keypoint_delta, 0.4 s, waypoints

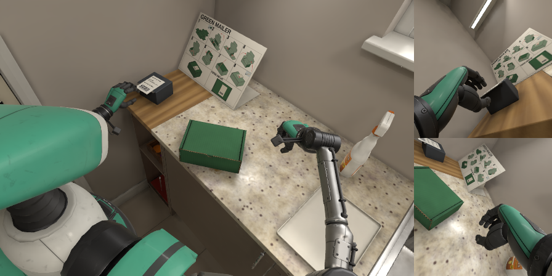R 280 625 523, -2 99 17, -4 -17 99, 26, tips 15 26 124, 21 66 125, 4 67 126, -13 67 122, -27 70 109. L -270 716 843, 46 46 76, -29 89 -36, 28, tips 15 -25 124, 21 -68 125, 4 -69 125, -12 -70 122, -28 -71 109. Base. Camera 1708, 4 76 65, 100 -5 0

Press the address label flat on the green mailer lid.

R500500500500501496500499505t501500500i500499500m500500499r500501500l500500500 L517502527499488508490513498t500492500i500507500m500508500r500508500l500509500 B500500500
